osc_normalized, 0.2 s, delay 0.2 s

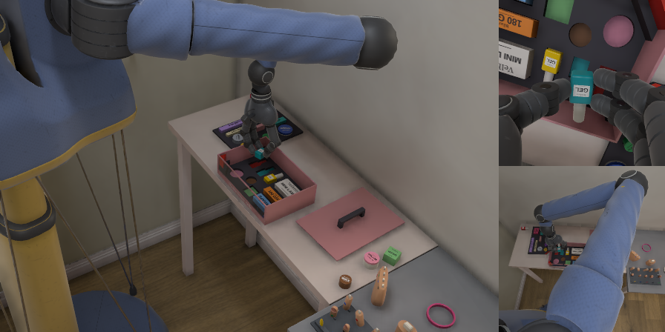R 587 -164 101, -2 -10 -99, -11 99 -10, 20, tips 0 -22 177, 15 21 178, -15 20 178. Camera -454 -1245 1325, 51 56 -65, 76 -65 4

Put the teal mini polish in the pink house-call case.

[-0.002, -0.004, -0.098, -0.006, 0.000, -0.052, 0.93, 0.000, 0.000, 0.000, 0.000, 0.000, 0.000, 0.000, 0.000, 0.000]
